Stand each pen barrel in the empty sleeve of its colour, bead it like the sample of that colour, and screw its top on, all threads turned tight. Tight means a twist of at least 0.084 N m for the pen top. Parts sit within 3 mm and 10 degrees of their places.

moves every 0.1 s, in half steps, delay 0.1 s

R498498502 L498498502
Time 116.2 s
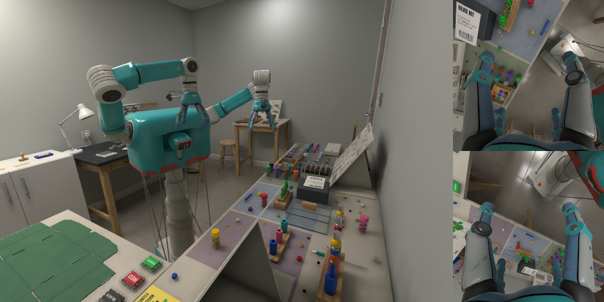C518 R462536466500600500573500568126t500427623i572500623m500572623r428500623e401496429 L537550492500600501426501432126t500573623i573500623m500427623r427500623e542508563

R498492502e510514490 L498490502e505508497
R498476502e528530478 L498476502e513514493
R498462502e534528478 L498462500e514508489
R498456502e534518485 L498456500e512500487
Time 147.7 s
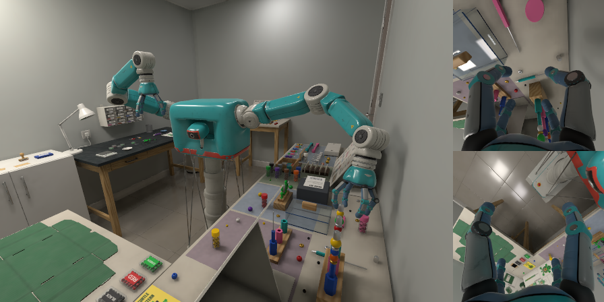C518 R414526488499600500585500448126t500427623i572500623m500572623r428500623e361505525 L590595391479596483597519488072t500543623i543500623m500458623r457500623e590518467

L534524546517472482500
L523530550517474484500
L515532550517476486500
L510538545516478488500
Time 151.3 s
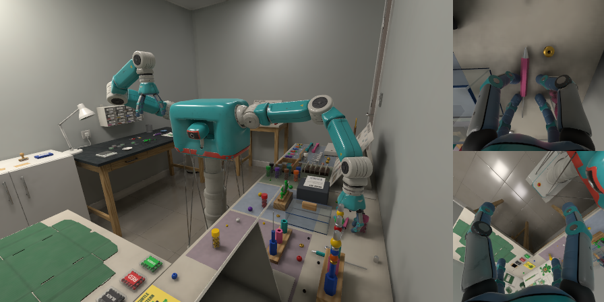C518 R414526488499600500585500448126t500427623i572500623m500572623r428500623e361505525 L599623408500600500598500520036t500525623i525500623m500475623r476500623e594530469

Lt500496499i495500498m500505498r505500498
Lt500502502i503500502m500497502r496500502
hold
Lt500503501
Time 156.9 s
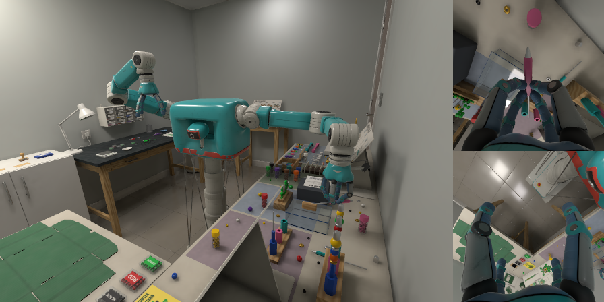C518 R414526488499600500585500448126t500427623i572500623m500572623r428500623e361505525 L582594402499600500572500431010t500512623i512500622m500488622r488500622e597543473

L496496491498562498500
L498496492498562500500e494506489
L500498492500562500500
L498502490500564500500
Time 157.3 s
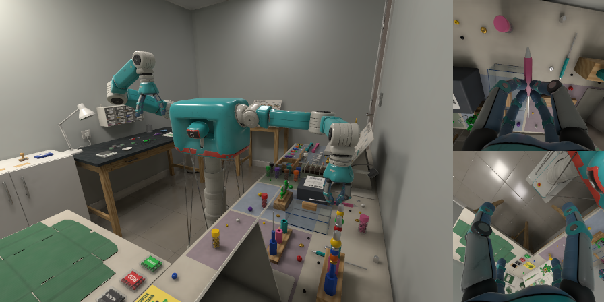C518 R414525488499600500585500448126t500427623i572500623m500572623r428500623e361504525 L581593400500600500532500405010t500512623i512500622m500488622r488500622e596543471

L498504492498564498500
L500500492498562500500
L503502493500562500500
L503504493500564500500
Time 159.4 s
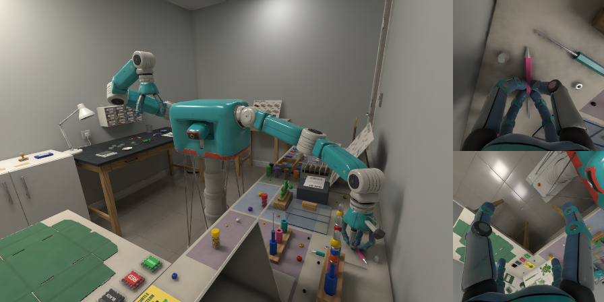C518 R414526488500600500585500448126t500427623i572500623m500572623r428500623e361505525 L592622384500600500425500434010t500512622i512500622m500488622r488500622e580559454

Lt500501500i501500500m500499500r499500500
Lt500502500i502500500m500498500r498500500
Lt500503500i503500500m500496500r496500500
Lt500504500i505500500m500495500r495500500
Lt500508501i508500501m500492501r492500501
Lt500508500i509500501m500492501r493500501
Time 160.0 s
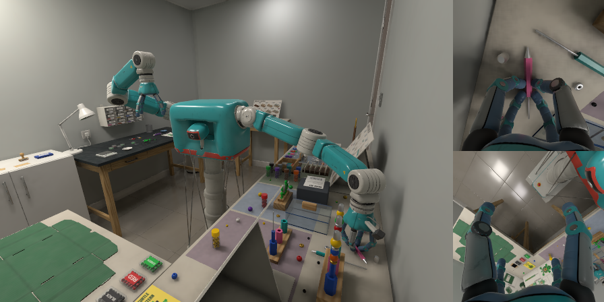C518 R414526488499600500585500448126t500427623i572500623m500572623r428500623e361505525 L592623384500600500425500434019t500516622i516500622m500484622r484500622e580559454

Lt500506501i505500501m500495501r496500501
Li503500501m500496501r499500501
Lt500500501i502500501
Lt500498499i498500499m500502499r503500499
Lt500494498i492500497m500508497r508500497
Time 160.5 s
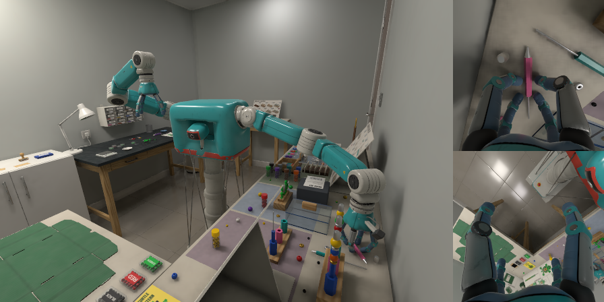C518 R414526488500600500585500448126t500427623i572500623m500572623r428500623e361505525 L592623384500600500425500434030t500522623i522500623m500478623r479500623e580559454

Lm500509497
Lt500501501i502500501m500498501r497500501
hold
Lm500494502
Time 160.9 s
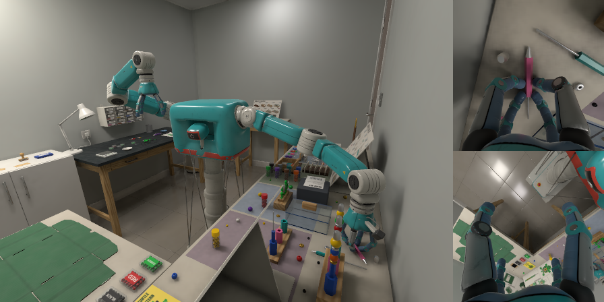C518 R414526488499600500585500448126t500427623i572500623m500572623r428500623e361505525 L592623384500600500425500434022t500518622i518500621m500483621r483500622e580559454

L502490500498500500500t500504501i503500501r497500501
L502472502494500501500m500498501
L503462503488500501500t500501500
L503470503478500501500
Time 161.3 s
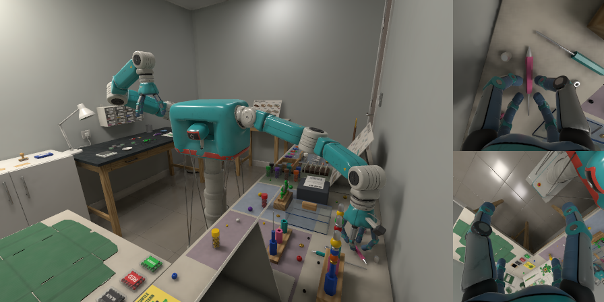C518 R414526488500600500585500448126t500427623i572500623m500572623r428500623e361505525 L592619384500600497425498434030t500522623i521500623m500479623r479500623e582558456

L503480503470500502500e549490555
L501484504468500503500e545494560
L501484504468500503500
L501484504468500503500
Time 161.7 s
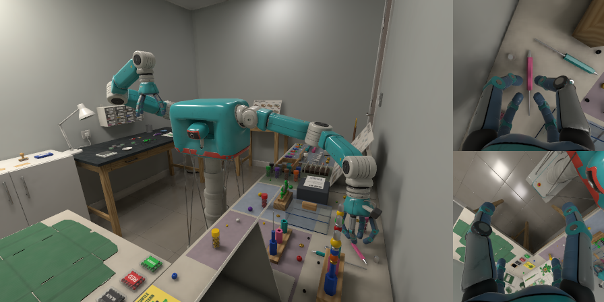C518 R414525488499600500585500448126t500427623i572500623m500572623r428500623e361505525 L592616384499598478425485435030t500522623i522500623m500478623r479500623e592555467

L501484504466498503500
L501486504466498503500
L501484504468500503500
L501486504467500501500
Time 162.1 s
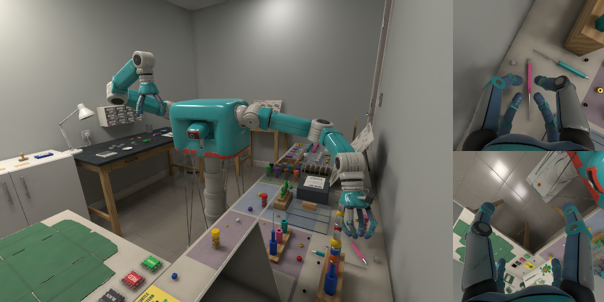C518 R414526488499600500585500448126t500427623i572500623m500572623r428500623e361505525 L592612384497587451426465442030t500522623i522500623m500478623r479500623e599554480

L503486503467500501500
L503486503470500502500
L500492502478500503500
L500506500488500501500
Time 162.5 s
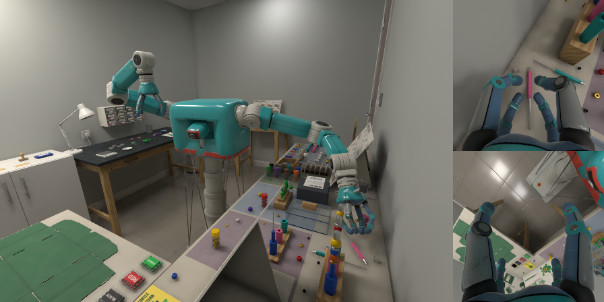C518 R414526488499600500585500448126t500427623i572500623m500572623r428500623e361505525 L592609384496574433426452452030t500522623i522500623m500478623r479500623e603558490

L500512500494500499500
L500508502
hold
hold
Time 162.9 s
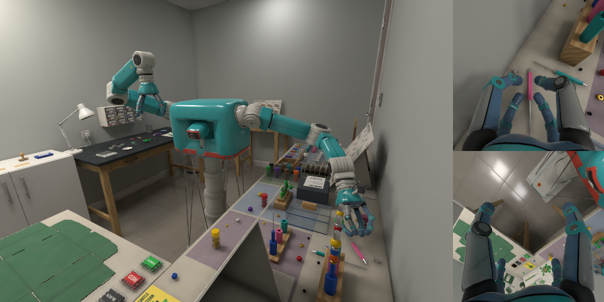C518 R414526488499600500585500448126t500427623i572500623m500572623r428500623e361505525 L592611384496571429426450454030t500522623i522500623m500478623r479500623e602562492

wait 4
L498516500
L498536500500502502500
L498538500
L498528500
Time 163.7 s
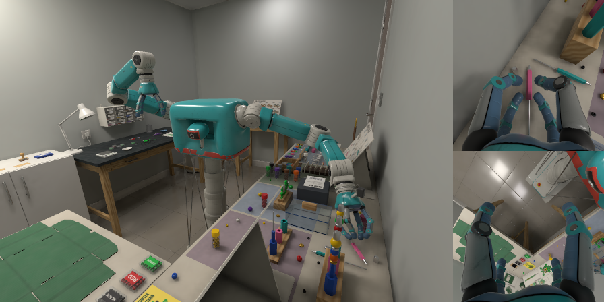C518 R414526488499600500585500448126t500427623i572500623m500572623r428500623e361505525 L592614384496571430426450454030t500522623i522500623m500478623r479500623e602564492

L498520500
L500514500
hold
L500500502
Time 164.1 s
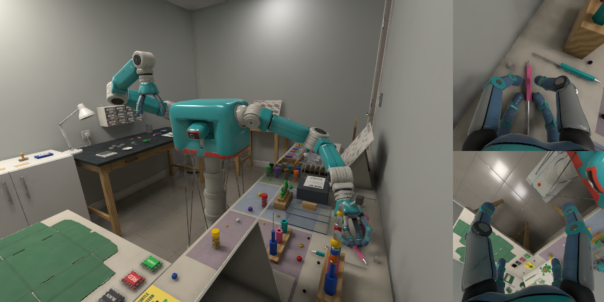C518 R414526488499600500585500448126t500427623i572500623m500572623r428500623e361505525 L592621384495571430426450455030t500522623i522500623m500479623r479500623e600567491

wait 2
Lt500495500i496500500m500504500r504500500
hold
Lt500495500i496500500m500504500r504500500
Lt500495500i495500500m500504500r505500500
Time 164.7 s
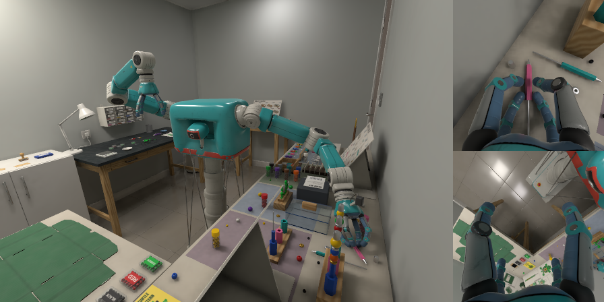C518 R414526488499600500585500448126t500427623i572500623m500572623r428500623e361505525 L592621384495571430426450455022t500518623i519500623m500482623r482500623e600567491

Lt500495500m500504500
Lt500495500i495500500m500504500r505500500
Lt500495500i495500500m500505500r505500500
Lt500495500i495500500m500505500r505500500
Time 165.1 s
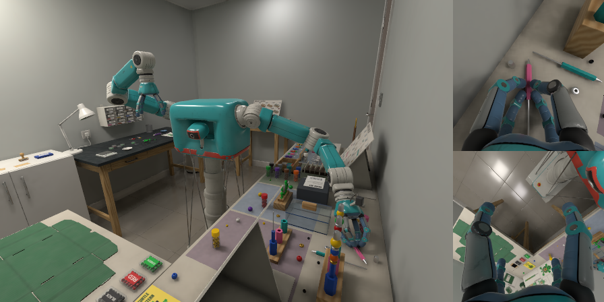C518 R414526488499600500585500448126t500427623i572500623m500572623r428500623e361505525 L592621384495571430426450455014t500513623i515500623m500485623r485500623e600567491

Lt500495500i495500500m500506500r506500500
Lt500495500i495500500m500507499r507500499
Lt500495500i495500500m500508499r508500499
Li494500499m500509498r509500498
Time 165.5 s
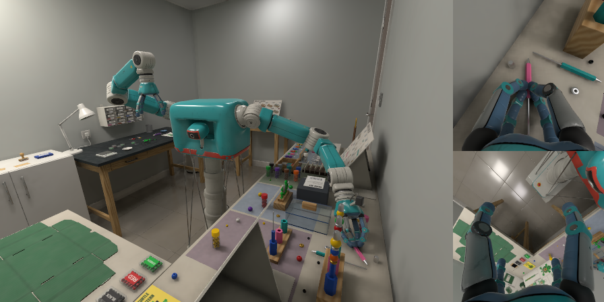C518 R414526488499600500585500448126t500427623i572500623m500572623r428500623e361505525 L592621384495571430426450455006t500507624i510500624m500488625r488500625e600567491

Lt500497499i496500498m500507497r507500497
Lt500494497i492500496m500511494r512500494
Li492500496m500512494
Li492500496
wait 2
Li493500496
L500500500
Lt500496497
Lm500511495
Li494500497
hold
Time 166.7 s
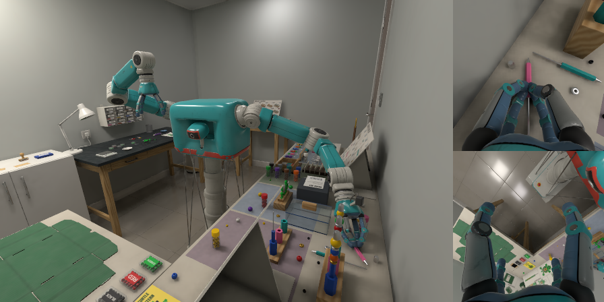C518 R414526488499600500585500448126t500427623i572500623m500572623r428500623e361505525 L592621384495571430426450455002t500505623i508500624m500489625r489500626e600567491

hold
L500490500
L500478500t500496498i495500497
L500462500
L498454502t500497498
L484452501510490500500
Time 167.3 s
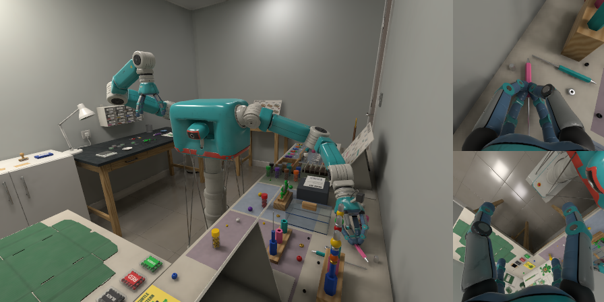C518 R414526488499600500585500448126t500427623i572500623m500572623r428500623e361505525 L592617384495571430426450455002t500505623i508500624m500489626r489500626e601564492

L468456503524476499500
L455460501535466501500i495500497
L454470504540458506500
L454472504541456510500t500497498
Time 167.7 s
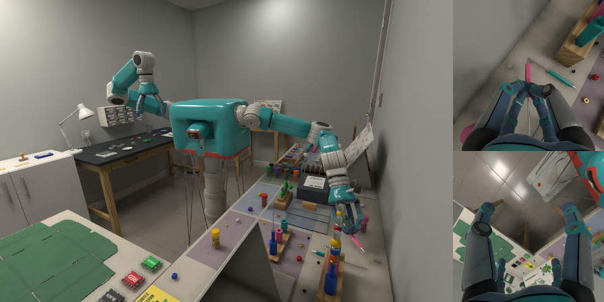C518 R414526488499600500585500448126t500427623i572500623m500572623r428500623e361505525 L587609384503579439433456440003t500505623i508500623m500489626r489500626e601557485

L456474503543456511500i496500498e463476424
L456474503542456516500e455490424
L454474504539456518500t500497498
L454472506537458521500
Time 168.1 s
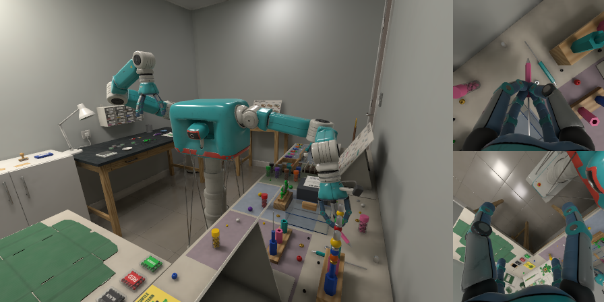C518 R414526488499600500585500448126t500427623i572500623m500572623r428500623e361505525 L576603385512596474465479409003t500505623i508500623m500489626r489500626e593552468

L456474505536458525500
L456474503535456529500
L456476505531456530500
L456476505527458533500e476486474
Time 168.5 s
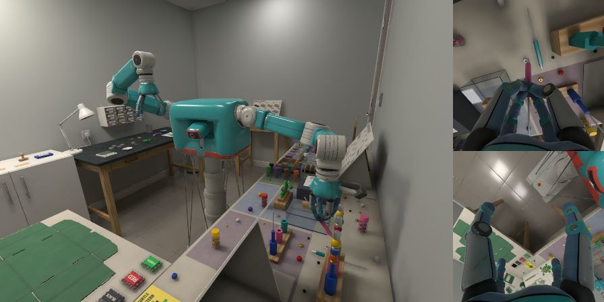C518 R414526488499600500585500448126t500427623i572500623m500572623r428500623e361505525 L565598387497600503500503400003t500505623i508500623m500489626r489500626e583553455

L459476507524456536500t500498498i497500498e488484484
L460472506520456537500
L459476507519456539500
L459478507515456542500
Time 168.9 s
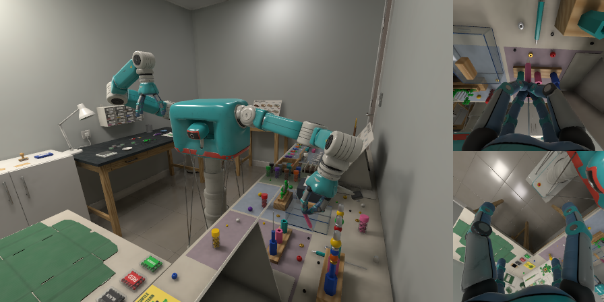C518 R414526488500600500585500448126t500427623i572500623m500572623r428500623e361505525 L555593388468593515529525408003t500505622i508500623m500489626r489500626e580551452

L461478508511458543500
L461482508508460539500
L463490508506464536500
L469504507503478522500
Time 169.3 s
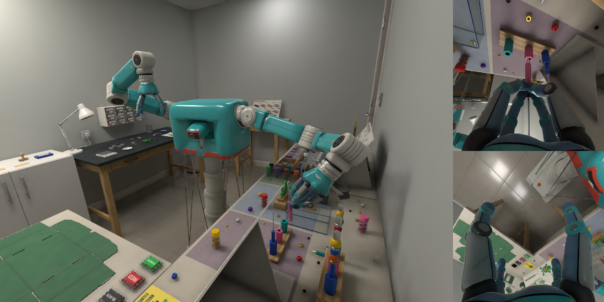C518 R414526488500600500585500448126t500427623i572500623m500572623r428500623e361505525 L545588389437577507547545424003t500505622i509500623m500489626r489500626e583557457

L477516505500492508500
L486512503
L497502503500500500500
hold
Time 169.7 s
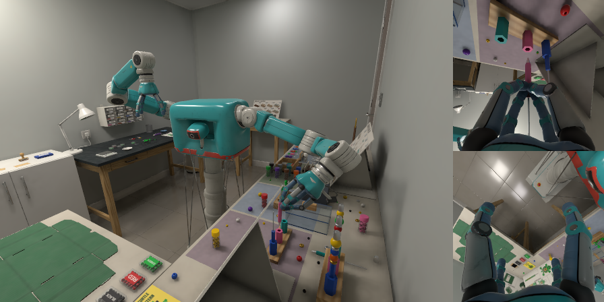C518 R414526488500600500585500448126t500427623i572500623m500572623r428500623e361505525 L539591390429571501549550429003t500505622i509500623m500489626r489500626e585562461

hold
hold
Li497500498
hold
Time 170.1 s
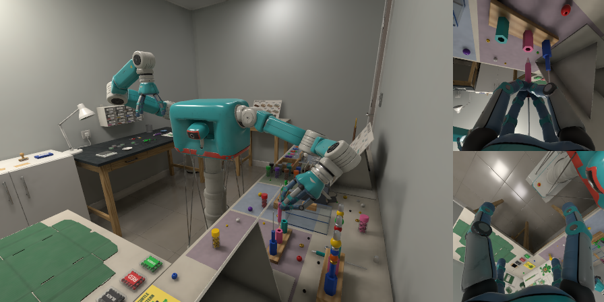C518 R414526488499600500585500448126t500427623i572500623m500572623r428500623e361505525 L539590390429571501549550429003t500505622i509500623m500489626r489500626e585562461

hold
L502510502500502500500i498500499
L504524501498504500500
L502524502
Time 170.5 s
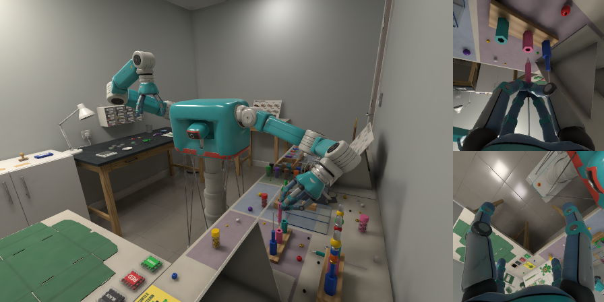C518 R414526488499600500585500448126t500427623i572500623m500572623r428500623e361505525 L539591390429571501549550429003t500505622i509500622m500489626r489500626e585563461

L500518502
L500518502
L502518502
L502518500
